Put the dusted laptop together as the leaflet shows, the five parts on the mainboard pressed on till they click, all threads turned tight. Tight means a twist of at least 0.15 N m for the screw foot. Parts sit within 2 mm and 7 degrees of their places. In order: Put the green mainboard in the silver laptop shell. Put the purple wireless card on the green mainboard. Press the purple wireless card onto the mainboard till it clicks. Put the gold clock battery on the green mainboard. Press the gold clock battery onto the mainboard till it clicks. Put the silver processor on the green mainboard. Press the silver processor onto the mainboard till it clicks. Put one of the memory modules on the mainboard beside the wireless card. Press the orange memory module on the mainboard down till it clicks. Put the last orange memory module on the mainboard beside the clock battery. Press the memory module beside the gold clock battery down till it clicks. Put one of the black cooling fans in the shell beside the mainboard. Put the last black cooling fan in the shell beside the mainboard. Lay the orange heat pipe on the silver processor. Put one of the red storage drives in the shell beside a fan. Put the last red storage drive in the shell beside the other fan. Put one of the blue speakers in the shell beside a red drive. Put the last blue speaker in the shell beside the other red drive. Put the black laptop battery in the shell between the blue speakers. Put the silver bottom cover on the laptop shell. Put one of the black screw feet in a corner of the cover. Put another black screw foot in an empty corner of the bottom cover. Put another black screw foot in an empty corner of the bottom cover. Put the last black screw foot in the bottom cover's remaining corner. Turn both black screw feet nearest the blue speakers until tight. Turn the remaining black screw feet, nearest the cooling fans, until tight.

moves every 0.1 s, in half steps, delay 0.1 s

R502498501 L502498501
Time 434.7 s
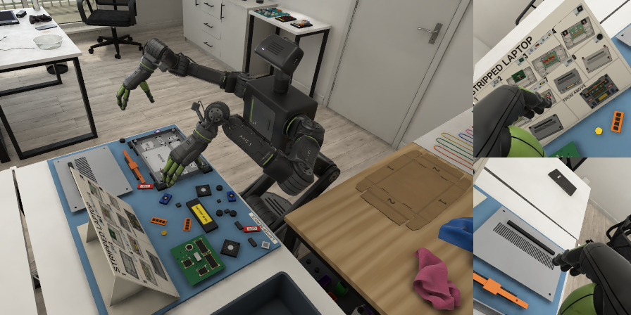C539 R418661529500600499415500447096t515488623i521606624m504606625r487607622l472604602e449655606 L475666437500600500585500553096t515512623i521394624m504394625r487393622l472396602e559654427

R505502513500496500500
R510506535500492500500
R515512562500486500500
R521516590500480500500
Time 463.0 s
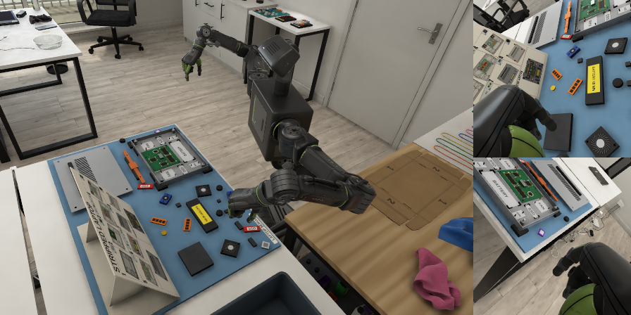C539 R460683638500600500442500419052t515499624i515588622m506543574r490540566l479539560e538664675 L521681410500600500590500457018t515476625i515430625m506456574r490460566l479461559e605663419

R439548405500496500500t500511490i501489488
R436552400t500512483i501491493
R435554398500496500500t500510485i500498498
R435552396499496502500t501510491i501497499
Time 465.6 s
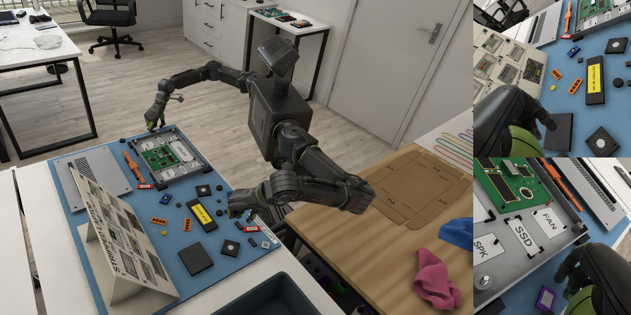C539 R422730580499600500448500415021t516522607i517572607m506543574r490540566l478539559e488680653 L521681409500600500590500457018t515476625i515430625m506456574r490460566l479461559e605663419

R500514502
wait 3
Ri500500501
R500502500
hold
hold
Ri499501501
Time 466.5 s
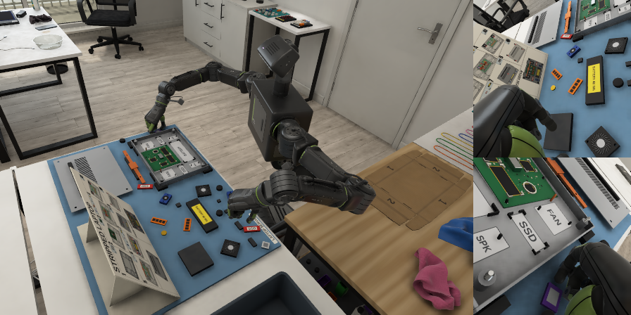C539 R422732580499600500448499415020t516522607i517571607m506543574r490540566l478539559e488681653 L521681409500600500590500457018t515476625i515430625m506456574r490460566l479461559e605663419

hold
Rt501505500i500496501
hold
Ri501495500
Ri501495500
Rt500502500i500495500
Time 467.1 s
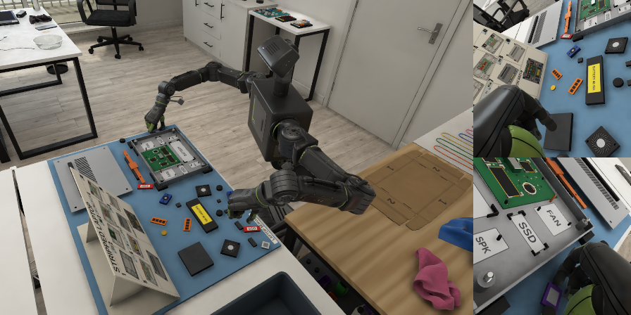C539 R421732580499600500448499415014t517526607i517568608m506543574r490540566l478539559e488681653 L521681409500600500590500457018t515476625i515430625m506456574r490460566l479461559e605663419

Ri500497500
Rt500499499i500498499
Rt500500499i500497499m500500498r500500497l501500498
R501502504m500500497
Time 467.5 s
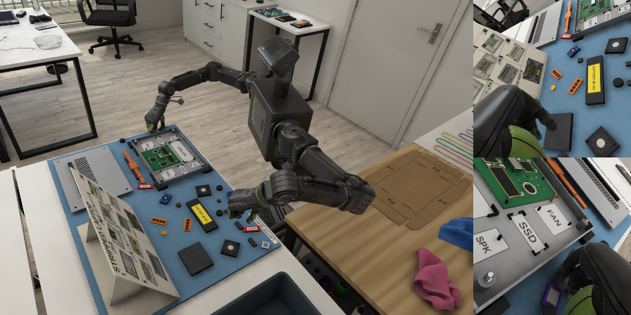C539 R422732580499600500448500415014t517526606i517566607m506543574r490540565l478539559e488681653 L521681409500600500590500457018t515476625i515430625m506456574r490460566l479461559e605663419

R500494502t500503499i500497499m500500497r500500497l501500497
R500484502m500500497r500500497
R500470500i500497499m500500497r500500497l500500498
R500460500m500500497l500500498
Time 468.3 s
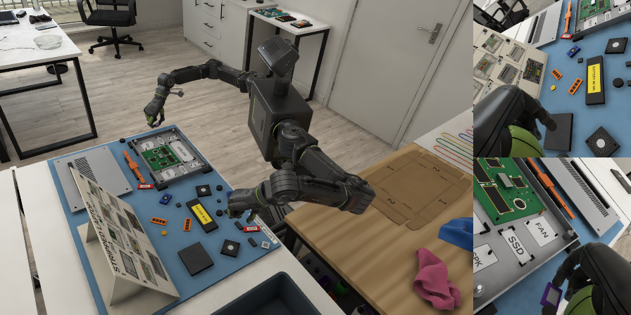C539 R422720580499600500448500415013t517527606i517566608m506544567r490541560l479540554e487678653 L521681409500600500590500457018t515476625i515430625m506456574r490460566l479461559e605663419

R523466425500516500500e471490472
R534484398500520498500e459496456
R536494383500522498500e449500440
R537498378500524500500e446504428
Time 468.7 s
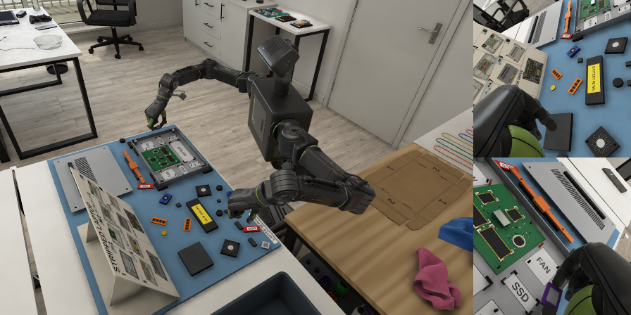C539 R427714561500600500438500422013t517527606i517566608m506544567r490541560l479541554e481676648 L521681409500600500590500457018t515476625i515430625m506456574r490460566l479461559e605663419

R537500378500526500500e445506414
R538500380498526500500e446500402
R536502381498524500500
R535506387500524500500
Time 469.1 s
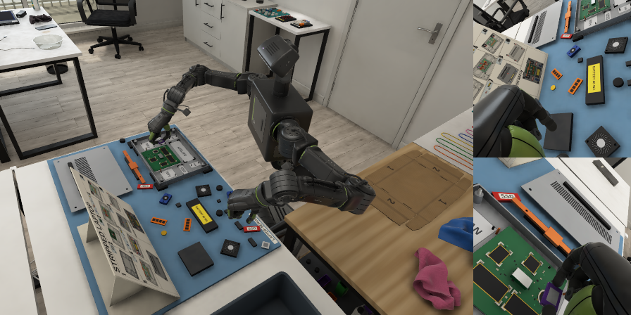C539 R435715534499600500424500435013t517527606i517566608m506544567r490541560l479541554e469676629 L521681409500600500590500457018t515476625i515430625m506456574r490460566l479461559e605663419

R529524411500520500500
R521546440498512500500
R511550469498506500500
R506542490
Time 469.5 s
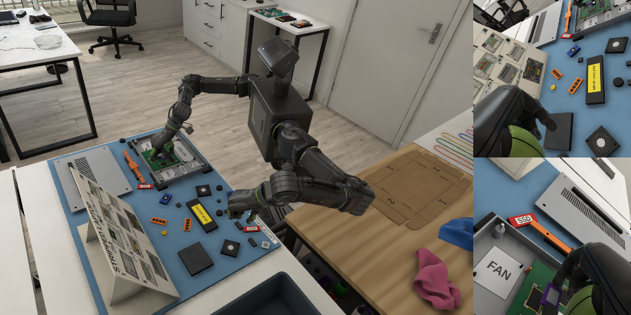C539 R441721516500600500417500444013t517527606i517566608m506544567r490541560l479541554e463679609 L521681409500600500590500457018t515476625i515430625m506456574r490460566l479461559e605664419

R502524500
hold
hold
hold
hold
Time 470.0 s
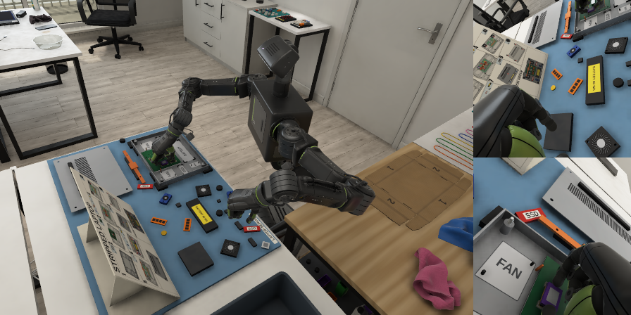C539 R441726516499600500417499445013t517527606i517566608m506544567r490541560l479541554e463683607 L521681409500600500590500457018t515476625i515430625m506456574r490460566l479461559e605664419

hold
R499496502
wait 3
R499504504500502500500
R497510505
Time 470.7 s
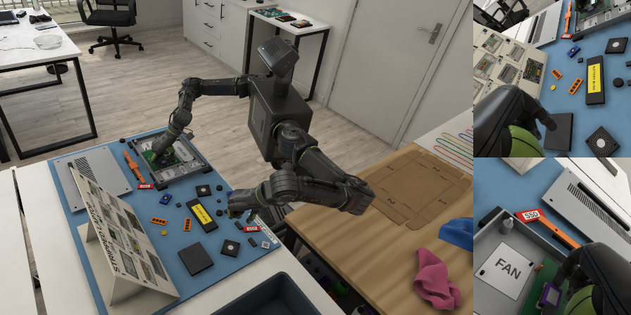C539 R441726516499600500417499445013t517527606i517566608m506544567r490541560l479541554e463683607 L521681409500600500590500457018t515476625i515430625m506456574r490460566l479461559e605664419

Ri501495498r499501499
R500502502
hold
hold
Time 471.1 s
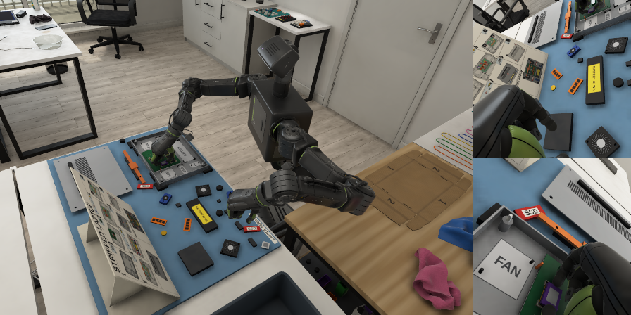C539 R440727516499600500416499446013t517527606i517566608m506544567r490541559l479541554e464684608 L521681409500600500590500457018t515476625i515430625m506456574r490460566l479461559e605664419

hold
R498502500
R498504500
R498506500
R498506500
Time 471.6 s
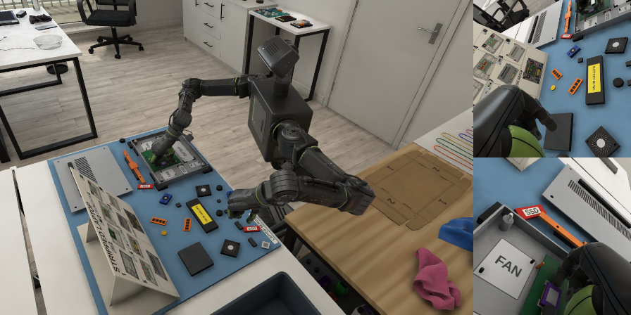C539 R440728516499600500416499446013t517527606i518566608m506544567r490542559l479541554e464684607 L521681409500600500590500457018t515476625i515430625m506456574r490460566l479461559e605664419

hold
hold
R498500500
R498496500e498488500
R498494500e498490500
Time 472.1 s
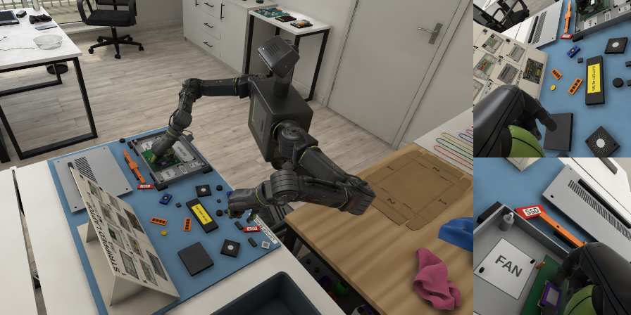C539 R440728516499600500416499446013t517527606i518566608m506544567r490542559l479541554e464684607 L521681409500600500590500457018t515476625i515430625m506456574r490460566l479461559e605664419

hold
hold
hold
R498498500
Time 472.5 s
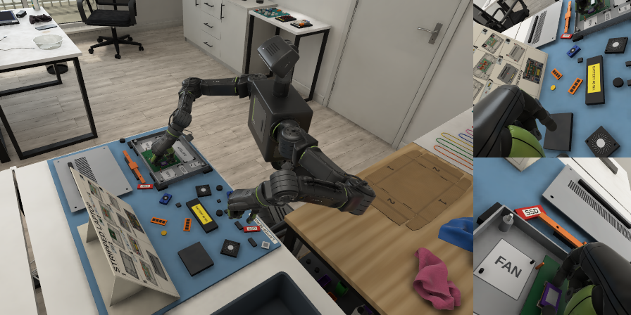C539 R440727516499600500416499445013t517527607i518566608m506544567r490542559l479541554e463683607 L521681409500600500590500457018t515476625i515430625m506456574r490460566l479461559e605663419

R498500500498502500500
R498504500
R498506500
R498506500500500500500
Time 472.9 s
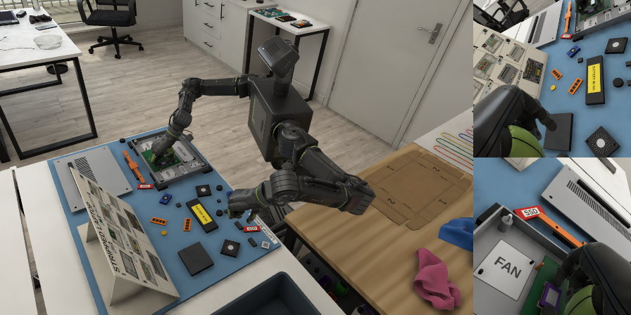C539 R440728516499600499416499446013t517527607i518565608m506544567r490542559l479541554e463683607 L521681409500600500590500457018t515476625i515430625m506456574r490460566l479461559e605663419

hold
hold
R498500500
R498496500
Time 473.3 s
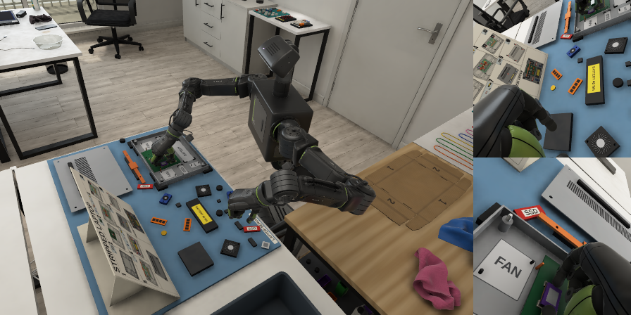C539 R440728516499600499416499446013t517527606i518565608m506544567r490542559l479541554e464684607 L521681409500600500590500457018t515476625i515430625m506456574r490460566l479461559e605663419

R498494500
hold
hold
hold
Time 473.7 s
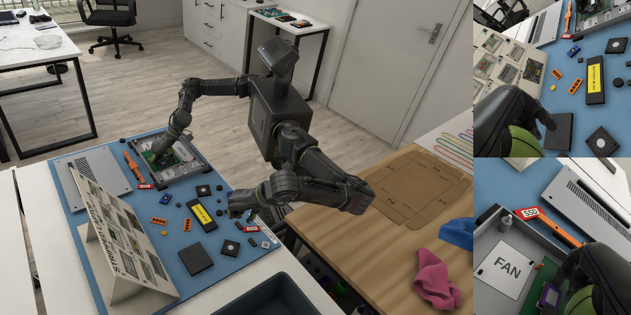C539 R440727516499600499416499446013t517527607i518565608m506544567r490542559l479541554e463683607 L521681409500600500590500457018t515476625i515430625m506456574r490460566l479461559e605663419

hold
hold
R501500504500498500500
R501504506
R501506506502498500500
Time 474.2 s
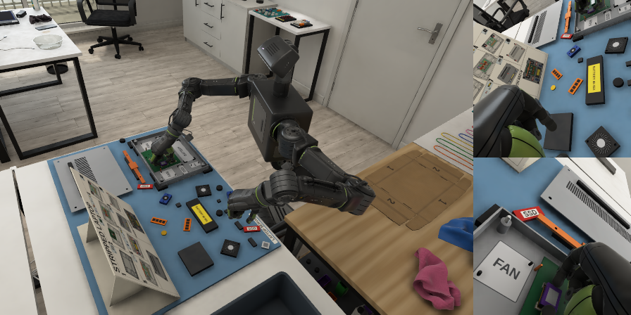C539 R440727516499600499416499446013t517527607i518566608m506544567r490542559l479541554e463683608 L521681409500600500590500457018t515476625i515430625m506456574r490460566l479461559e605663419

R501508504
hold
hold
R500500502
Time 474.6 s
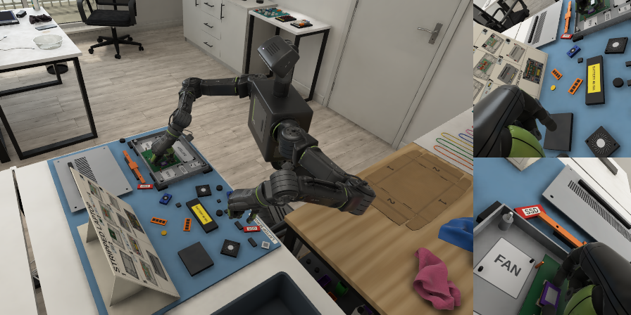C539 R440728516499600500417499445013t518527606i517566608m506544567r490542559l479541554e464683608 L521681409500600500590500457018t515476625i515430625m506456574r490460566l479461559e605663419

R500494502
hold
R500496502
hold
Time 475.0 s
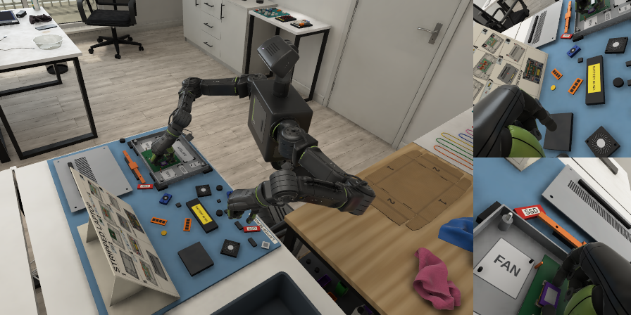C539 R440727516499600500417500445013t518527606i518566608m506544567r490542559l479541554e463683608 L521681409500600500590500457018t515476625i515430625m506456574r490460566l479461559e605663419

hold
R500498502498502500500
R501498504498504500500
R499498504500504500500
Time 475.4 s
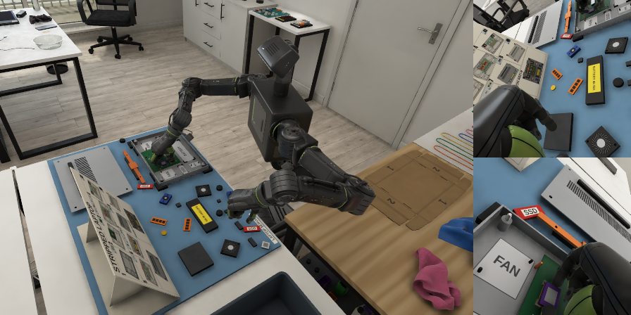C539 R440727516499600500416499446013t518527606i518566608m506544567r490542559l479541554e464683608 L521681409500600500590500457018t515476625i515430625m506456574r490460566l479461559e605663419

R499500504500504500500
R499504502
R499508502
hold
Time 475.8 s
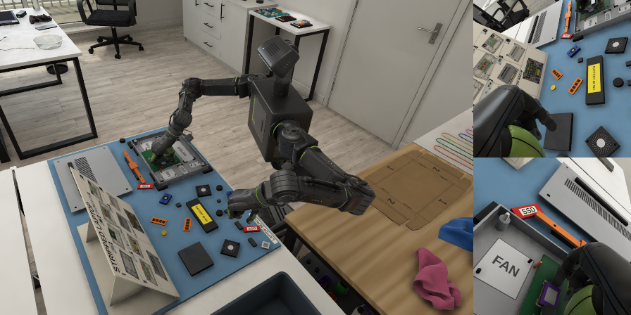C539 R440728517499600499415499448013t518527606i518566608m506544567r490542559l479541554e464684608 L521681409500600500590500457018t515476625i515430625m506456574r490460566l479461559e605663419

hold
hold
R501500504
R501496504
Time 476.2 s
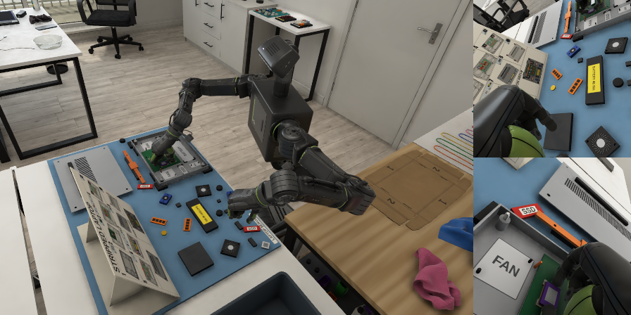C539 R440728517499600499415499448013t518527606i518566608m506544567r490542559l479541554e464684608 L521681409500600500590500457018t515476625i515430625m506456574r490460566l479461559e605663419

R499494502
hold
hold
hold
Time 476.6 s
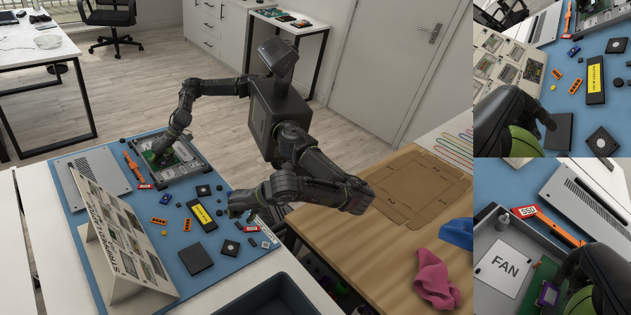C539 R440727517499600500415499448013t518527606i518566608m506544567r490542559l479541554e464683608 L521681409500600500590500457018t515476625i515430625m506456574r490460566l479461559e605663419

R499500504500498500500
R499500504500496500500
R499504504
R499508502
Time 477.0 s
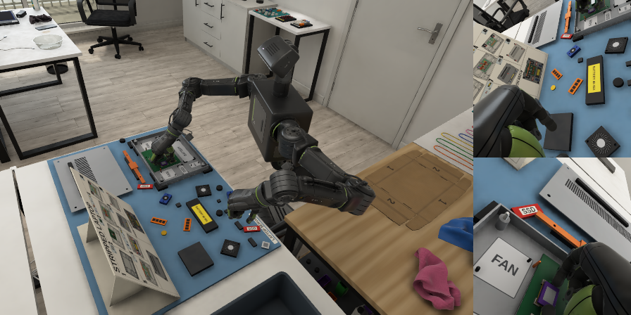C539 R440727517499600500416499446013t518527606i518566608m506544567r490542559l479541554e464683608 L521681409500600500590500457018t515476625i515430625m506456574r490460566l479461559e605663419

hold
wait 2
R500500502
R500494502 L499498502
hold
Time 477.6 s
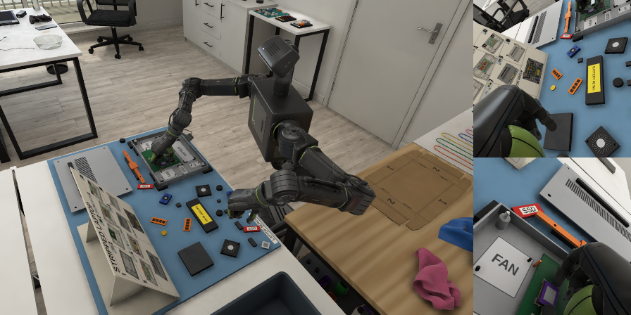C539 R440728517499600500416499446013t518527606i518566608m506544567r490542559l479541554e464684608 L521681409500600500590500457018t515476625i515430625m506456574r490460566l479461559e605663419

hold
hold
R500480502 L487502524500510500500t500494500i500504500
R499462502 L472510548500524500500
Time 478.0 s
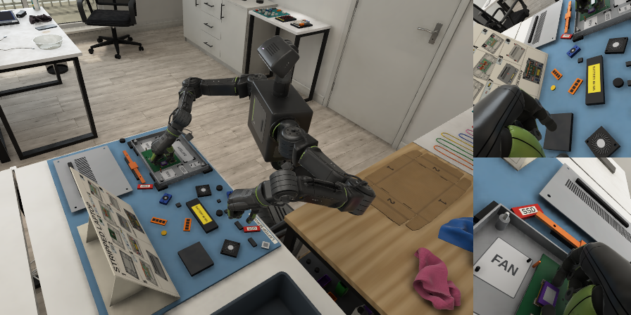C539 R440727517499600500416499446013t518527606i518566608m506544567r490542559l479541554e464683608 L521681409500600500590500457018t515476625i515430625m506456574r490460566l479461559e605663419

R494454508e496472501 L456516576500538500500i500504500
R487454515e498470509 L443522600500550500500t500495500i500504500
R474462531e502478524 L436526614500556500500t500496500i500504500
R461472546e505482540 L433526618500560500500t500495500i500504500
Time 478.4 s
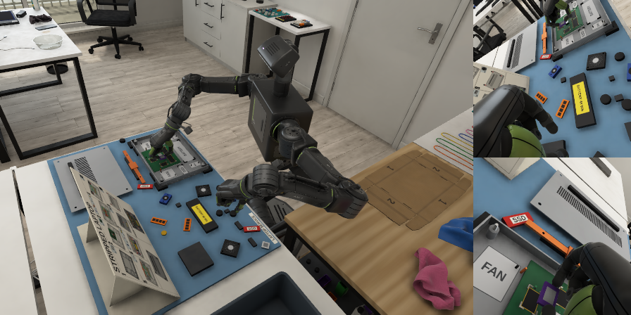C539 R438718518499600500416499446013t518527606i518566608m506544567r490542559l479541554e463678609 L512685424500600500576500435009t515470625i516435625m506456574r490460566l479461559e596664415

R454486558 L431526619500560500500t500495500i500505500
R449492563 L431524619500560500500t500495500i500504500
R447496564 L433524618500560502500t499495500i500505500e361518495
R445498564 L433526618500558502500t500495500i501505500e358516508
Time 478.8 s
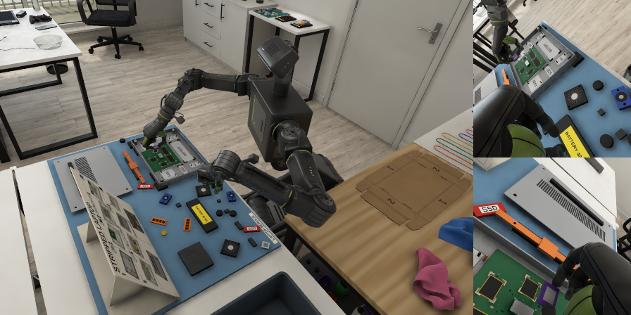C539 R429715530499600500416499446013t518527606i518566608m506544567r490542559l479541554e465676619 L497691450501600499539499408001t515464625i516440625m506456574r490460566l479461559e571669410

R448500566 L435526616500558502500t500495500i501505500
R448500566 L435526618500560500500t500496500i501505500
R448496566 L434526620500560500500i500505500
R449498563 L434526620500560502500t501492497i501507497m500500499
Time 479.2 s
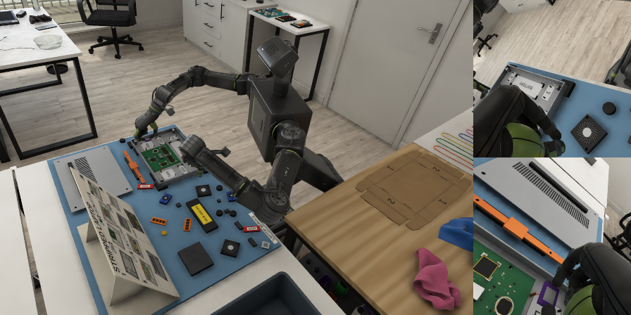C539 R417715544499600500416499446013t518527606i518566608m506544567r490542559l479541554e468676628 L483697475500600499495499400000t515459625i517445626m506456574r490460566l479461559e539673415

R458498551 L435526618500560502500t502482493i503517493m500500497r500500498l500500498e365508597
R472496537 L435526618500560502500t502480492i503518492r500500497e375500614
R486496520 L435526618500560502500t501490497i501510497m500500497r500500497l501500497
L437530617500558502500t500496499i498503499m500500497r500500497
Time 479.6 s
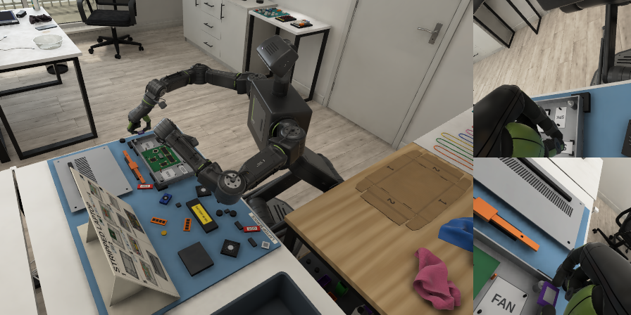C539 R408715555500600499416499446013t518527606i518566608m506544567r490542559l479541554e471676632 L468703501500600499452499412000t515456624i519447626m506456572r490460564l479460558e509675436

L445538605500552502500t500497498m500500497r500500497l500500498e425484637
L455548587500544502500m500500497l500500498e449486623
L471550550500528502500r500499498l500499498e474502582
L489546521500512502500i501503499
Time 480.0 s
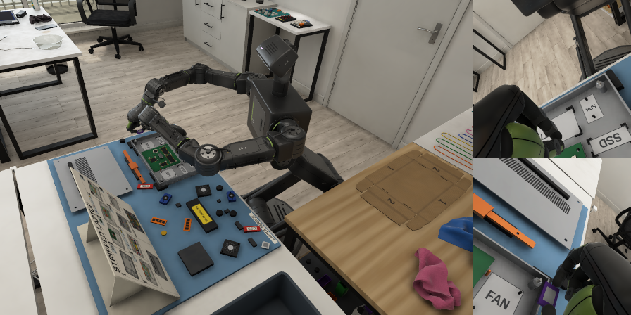C539 R407715556500600499416499446013t518527606i518566608m506544567r490542559l479541554e471676633 L455713525500600500420500440000t515458624i517447626m506456568r490460561l479460555e491674469

L499528502
Lt500496499
Lm500500501l500500501
hold
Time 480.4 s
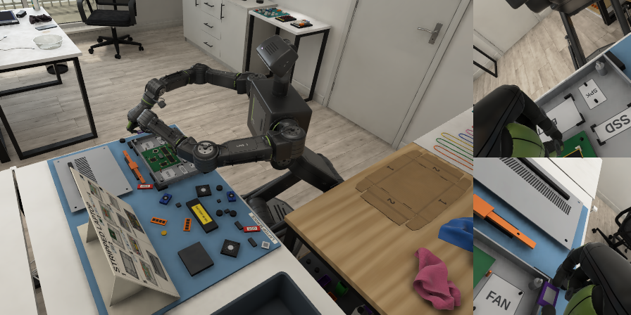C539 R407715556499600500416499446013t518527606i518566608m506544567r490542559l479541554e471676633 L454719527499600500419499442000t515458624i517446626m506456567r491459560l479459554e491676470

Lr499499500
hold
R503496497
R503496495 L503496497
R503496495
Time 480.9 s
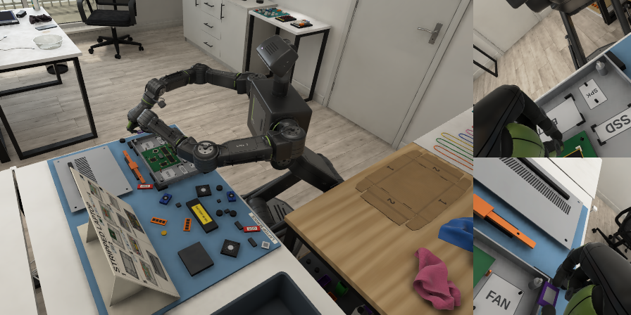C539 R407715556500600500416499446013t518527606i518566608m506544567r490542559l479541554e471676633 L454719527499600500419499442000t514458624i517446626m506456568r490459560l479459555e491676470

hold
hold
L500510498500502500500
L499522496502502500500
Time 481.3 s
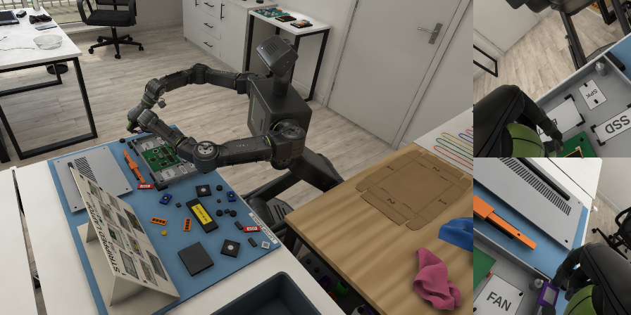C539 R407715556499600500416499446013t518527606i518566608m506544567r490542559l479541554e471676632 L454719526499600500418499442000t514458624i517446626m506456568r490459560l478459555e491676470

L499526496
L501524496
L501520498
L502516500
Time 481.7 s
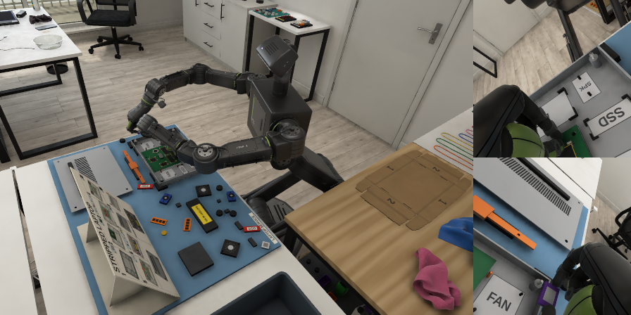C539 R407715556499600500416499446013t518527606i518566608m506544567r490542559l479541554e471676632 L454724526499600501418500442000t514458624i517447626m506456568r490459560l478459555e491679471

L501518498
L501524498i500502499
L501530498t502486494i502511495r500500501
L500534498t503476489i504521489m500500499r500500499l500500499
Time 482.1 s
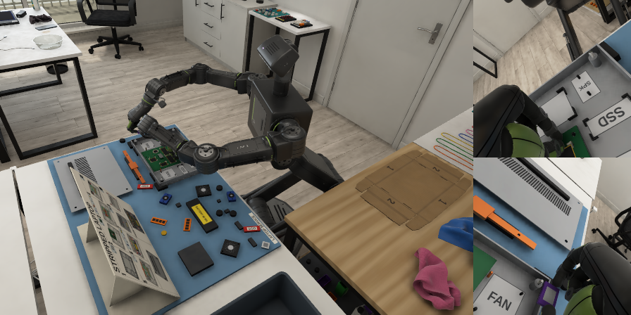C539 R408715556499600500416499446013t518527606i518566608m506544567r490542559l479541554e471676632 L454725526499600501418500442000t514458624i518448625m506456568r490459560l478459555e491679471

L501532496t503472486i504526486m500500497r500499498l500500498
L499530494498500500500t504473487
Lt505473487m500500497r500499497l500499498
Lm500499497l500499498
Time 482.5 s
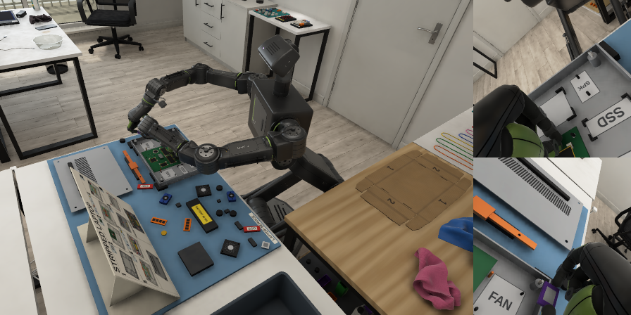C539 R408714556499600500416499446013t518527606i518566608m506544567r490542559l479541554e471676632 L454725526500600501418500443000t512456623i517449624m506456566r490458558l478459553e491680471

Lr500499498
Lt506473487i505525487
L499526494l501500499
L497506495
L499480494
